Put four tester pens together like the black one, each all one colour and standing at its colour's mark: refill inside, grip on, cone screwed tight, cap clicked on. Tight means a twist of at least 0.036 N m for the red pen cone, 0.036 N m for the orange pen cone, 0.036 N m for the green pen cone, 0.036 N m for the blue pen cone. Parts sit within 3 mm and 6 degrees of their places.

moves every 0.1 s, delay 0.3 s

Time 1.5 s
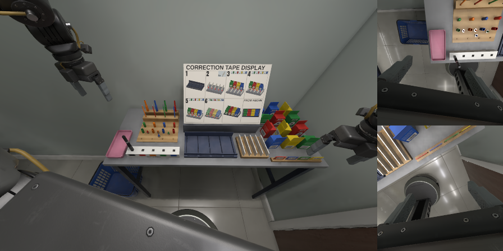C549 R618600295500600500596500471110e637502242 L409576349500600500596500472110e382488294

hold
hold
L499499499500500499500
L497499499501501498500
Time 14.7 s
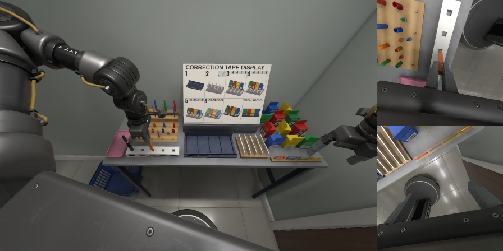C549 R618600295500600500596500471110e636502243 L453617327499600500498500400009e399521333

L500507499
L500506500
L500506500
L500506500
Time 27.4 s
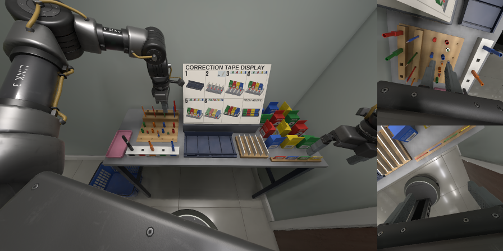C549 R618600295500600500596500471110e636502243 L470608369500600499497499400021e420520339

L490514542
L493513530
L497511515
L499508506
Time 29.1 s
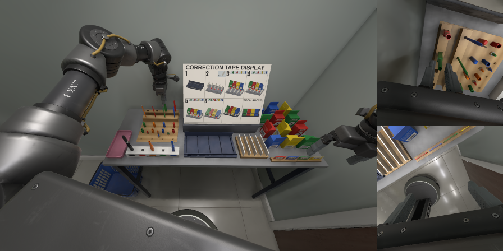C549 R618600295500600500596500471110e636502243 L463623400500600500498500400021e437536345

hold
L500500500500500500479
hold
hold
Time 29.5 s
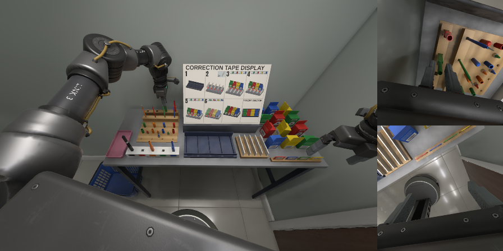C549 R618600295500600500596500471110e636502243 L463626399500600500498500400021e437539345

hold
hold
hold
L500493500
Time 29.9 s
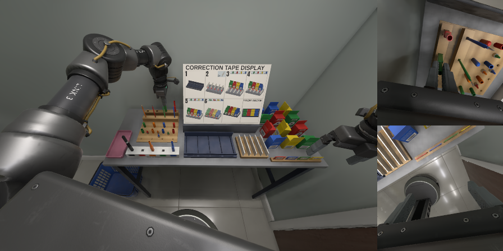C549 R618600295500600500596500471110e636502243 L463626399500600500498500400009e437539345

L500483500
L500467500
L500454500
L500445500
L500443498
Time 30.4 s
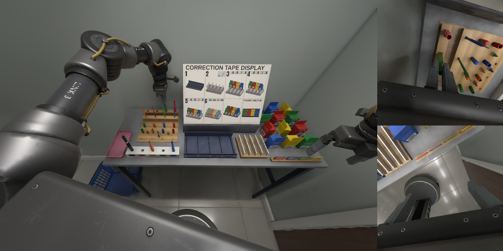C549 R618600295500600500596500471110e636502242 L463622399500600500498500400009e437537345

L501445492e503462488
L502453482e492460486
L501471465e471463485
L501489451e456472485
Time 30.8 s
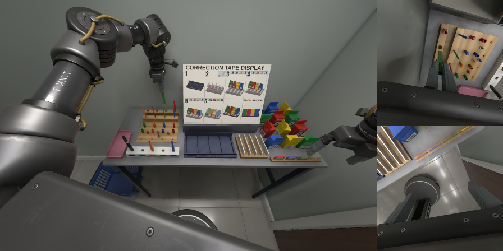C549 R618600295500600500596500471110e636502243 L463601399501600500498500400009e438526342

L502503443
L503511443
L504517444
L505520445
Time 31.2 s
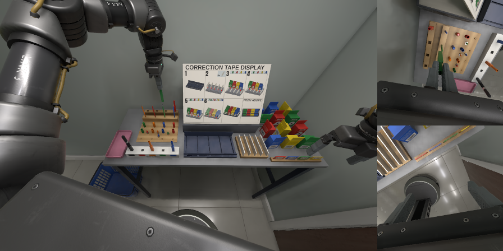C549 R618600295500600500596500471110e636502243 L463590385500600501498501400009e428511336

L504522446e479507497
L504522447e485505498
L503524446
L504525447
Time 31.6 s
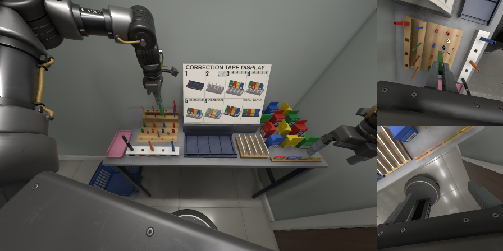C549 R618600295500600500596500471110e636502242 L465597363500600501498501400009e413511334

L503527449
L504527452
L503523461
L502517473
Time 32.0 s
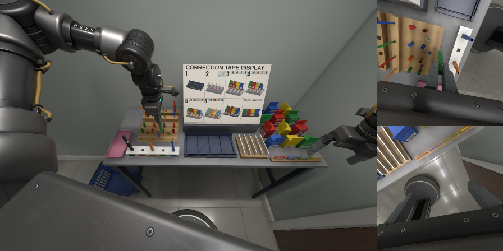C549 R618600295500600500596500471110e636502243 L466606342500600501498501400009e409514334

L501511485
L501507493
L500503498
hold
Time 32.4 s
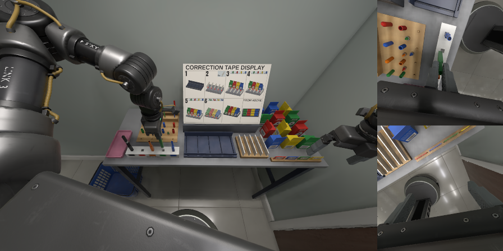C549 R618600295500600500596500471110e636502243 L466615328500600500498500400009e411519337

hold
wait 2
L500501500
L500503500
L500506500
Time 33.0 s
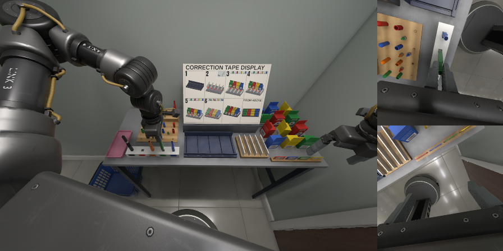C549 R618600295500600500596500471110e636502243 L466616327500600500498500400009e412521337

L500506500500501500500
L500506500
L500506500e504501501
L500506500
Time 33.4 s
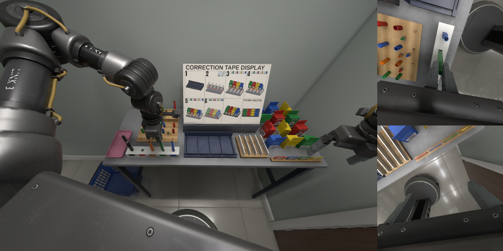C549 R618600295500600500596500471110e636502243 L466618327500600500498500400009e412522338

L500506500
L500506500
L500507500
L500506500
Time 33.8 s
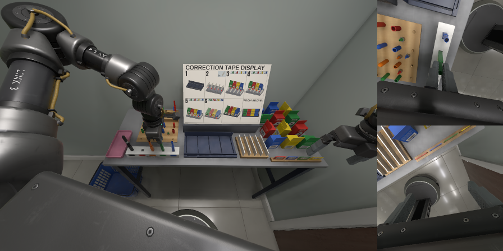C549 R618600295500600500596500471110e636502243 L466620327500600500497500400009e413523338

L500506500
L500506500
L500506499
L500506499
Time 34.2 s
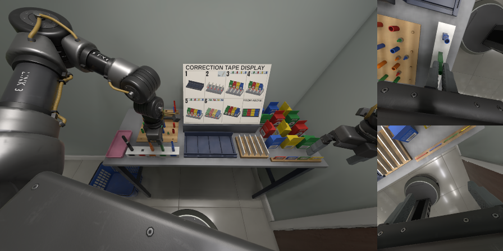C549 R618600295500600500596500471110e636502243 L467623327500600500497500400009e414525339

L500506500
L499506500
L499506500500500500512
hold
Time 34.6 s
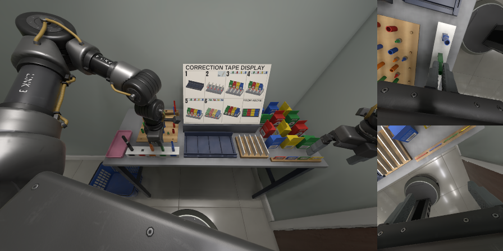C549 R618600295500600500596500471110e636502243 L467625327500600500497500400009e414527340

L500502500
hold
hold
hold
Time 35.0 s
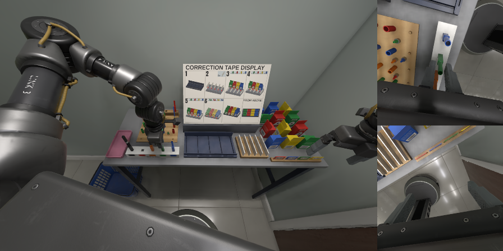C549 R618600295500600500596500471110e636502243 L466627327500600500497500400021e414529340

L500492500
L500482500
L500465500
L501456504
L504464523e494474489
L506481543e500488495
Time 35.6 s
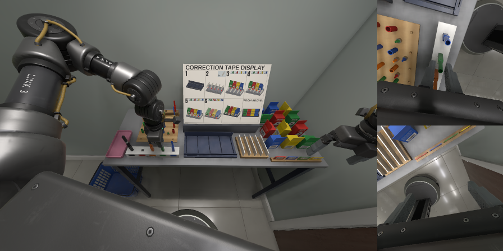C549 R618600295500600500596500471110e636502242 L466624327500600500497500400021e414526340

L508493556
L508496560
L508496560
L508496558
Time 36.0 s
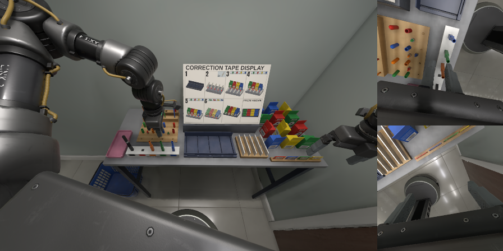C549 R618600295500600500596500471110e636502243 L468611336500600500497500400021e412517337

L509497558e528502507
L509499559e534502507
L509501560
L508504560501499500500
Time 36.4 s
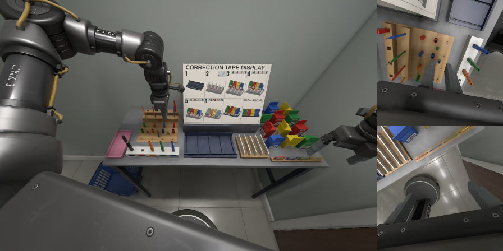C549 R618600295500600500596500471110e636502242 L471609358500600499497499400021e417519338

L508509558
L507514553
L506517540
L504517524
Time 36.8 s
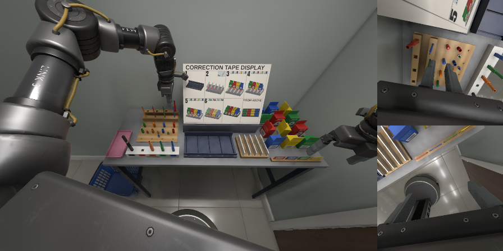C549 R618600295500600500596500471110e636502243 L475609382501600499497499400021e432521341

L502513511
L500508504
L499503501
hold
